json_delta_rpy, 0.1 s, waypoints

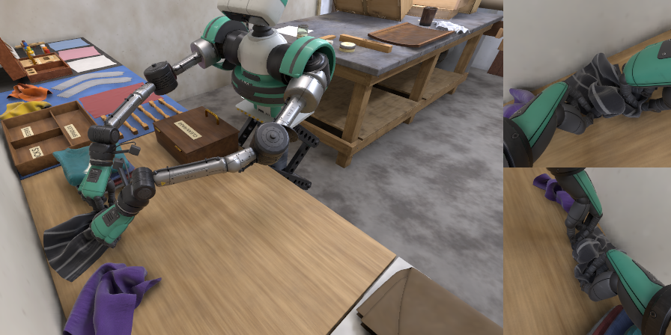R 691 8 13, -2 0 -100, 83 56 -2, 0, tips 16 39 122, 17 54 123, 7 43 66, -10 40 59, -21 40 53. L 723 107 12, -4 -32 -95, -100 4 3, 0, tips 16 -39 121, 17 -56 122, 6 -44 70, -10 -40 62, -21 -39 56. Base. Camera 778 719 641, -53 -57 -63, -73 68 0

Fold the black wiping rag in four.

{"right": {"position": {"x": -0.4, "y": -1.0, "z": -4.7}, "rotation": {"roll": -0.5, "pitch": -0.2, "yaw": 0.0}, "thumb": {"thumb_x": 0.1, "thumb_y": 0.7, "thumb_z": 0.6}, "index": {"index_x": -0.8, "index_y": 1.7, "index_z": 0.8}, "middle": {"middle_x": 0.0, "middle_y": -0.1, "middle_z": -1.1}, "ring": {"ring_x": -0.1, "ring_y": 0.5, "ring_z": -1.1}, "little": {"little_x": 0.2, "little_y": 0.5, "little_z": -1.4}}, "left": {"position": {"x": 0.5, "y": -0.1, "z": -2.4}, "rotation": {"roll": 0.1, "pitch": -0.1, "yaw": -0.3}, "thumb": {"thumb_x": 0.1, "thumb_y": 2.9, "thumb_z": 1.5}, "index": {"index_x": -0.9, "index_y": -3.7, "index_z": 1.7}, "middle": {"middle_x": 0.0, "middle_y": 0.1, "middle_z": -1.1}, "ring": {"ring_x": -0.1, "ring_y": -0.1, "ring_z": -1.3}, "little": {"little_x": 0.3, "little_y": -0.4, "little_z": -1.3}}, "base": {"forward": -0.4, "left": 0.2, "turn_left": 0.0}}
